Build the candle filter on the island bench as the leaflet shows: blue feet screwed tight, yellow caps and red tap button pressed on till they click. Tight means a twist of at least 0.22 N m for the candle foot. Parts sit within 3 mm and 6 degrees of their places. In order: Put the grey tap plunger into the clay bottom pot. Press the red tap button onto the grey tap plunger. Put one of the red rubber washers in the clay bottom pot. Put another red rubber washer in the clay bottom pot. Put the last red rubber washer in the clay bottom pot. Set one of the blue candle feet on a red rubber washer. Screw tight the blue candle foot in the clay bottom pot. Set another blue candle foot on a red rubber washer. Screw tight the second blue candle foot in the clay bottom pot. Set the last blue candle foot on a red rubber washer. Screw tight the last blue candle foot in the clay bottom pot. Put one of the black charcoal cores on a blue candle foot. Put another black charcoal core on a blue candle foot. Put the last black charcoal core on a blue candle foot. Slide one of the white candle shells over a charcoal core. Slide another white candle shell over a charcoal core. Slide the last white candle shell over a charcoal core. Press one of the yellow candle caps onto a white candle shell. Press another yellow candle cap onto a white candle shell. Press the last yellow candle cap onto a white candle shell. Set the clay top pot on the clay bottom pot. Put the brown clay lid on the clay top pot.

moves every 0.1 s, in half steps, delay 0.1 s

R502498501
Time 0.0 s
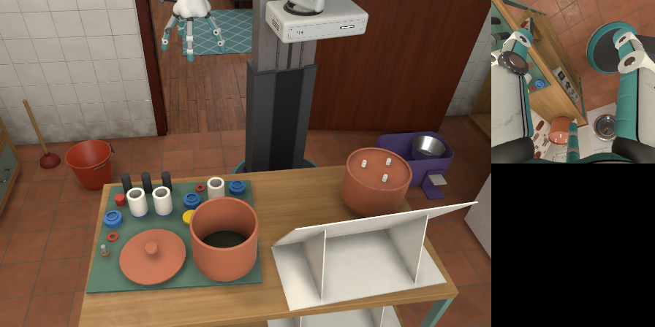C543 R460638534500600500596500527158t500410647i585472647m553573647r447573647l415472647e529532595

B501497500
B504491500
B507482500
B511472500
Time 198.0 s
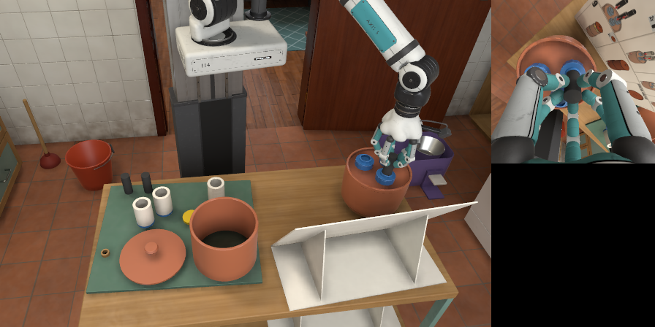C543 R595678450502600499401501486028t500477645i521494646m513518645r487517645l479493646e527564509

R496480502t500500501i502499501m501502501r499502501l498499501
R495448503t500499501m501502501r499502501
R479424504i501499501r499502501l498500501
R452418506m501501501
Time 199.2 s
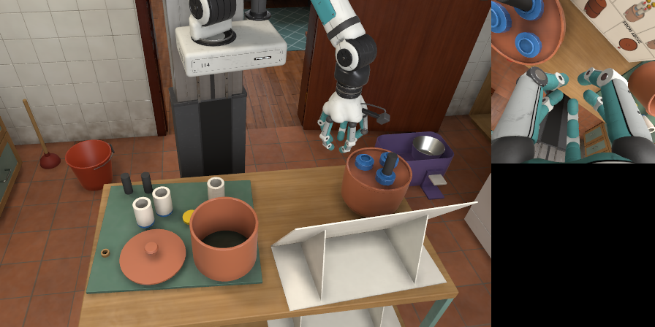C543 R550669455502600500401502514033t500476646i524492647m514520647r485520646l477493646e502542518

R393526513500526503500
R395526511499526502500
R396526512500524500500
R395528511502524501500
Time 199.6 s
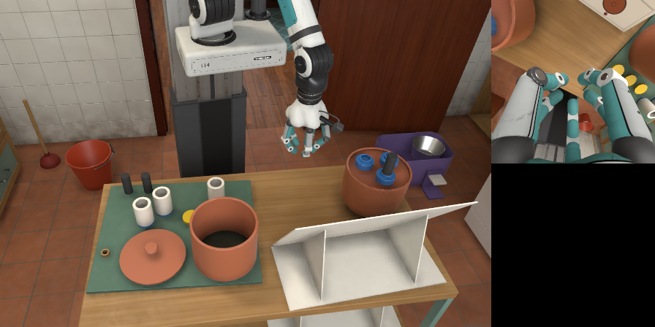C543 R531675457502600499405502531033t500476646i524492647m514520647r485520646l477493646e494539519

R395526511502526501500
R395526511499526502500
R396526512499526502500
R396526512502526501500
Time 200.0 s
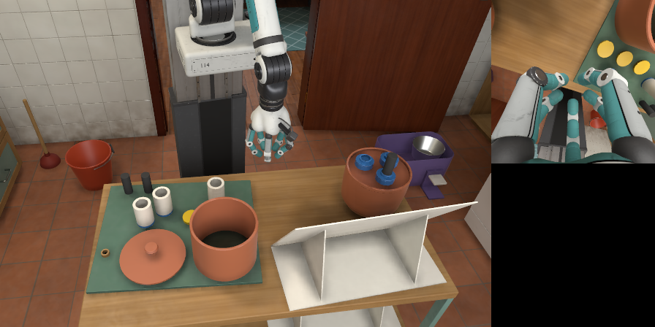C543 R508681459501600499413502548033t500476646i524492647m514520647r485520646l477493646e486537518

R395526511502526501500
R393528513499526502500
R393528513499526502500
R396526512499526502500
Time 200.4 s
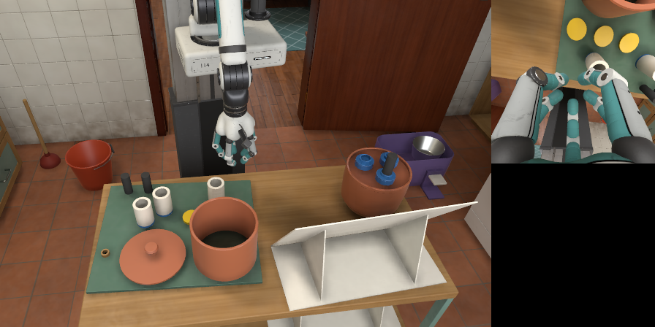C543 R486687461501600500424501565033t500476646i524492647m514520647r485520646l477493646e478538515

R396526512500526503500
R395526511502524501500
R395528511500524500500
R395526511499526502500
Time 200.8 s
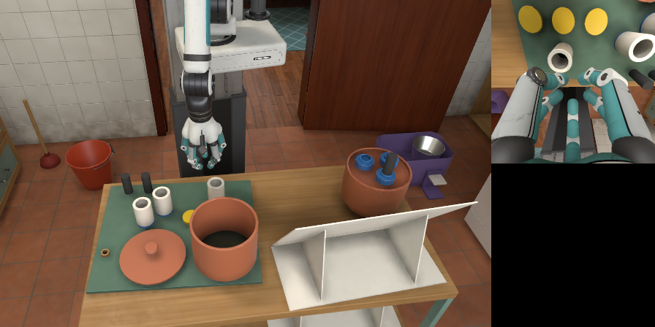C543 R461694464502600500439501579033t500476646i524492647m514520647r485520646l477493646e467540511

R396526512500526503500
R396526512500526503500
R396528509500526503500
R396528509500526503500
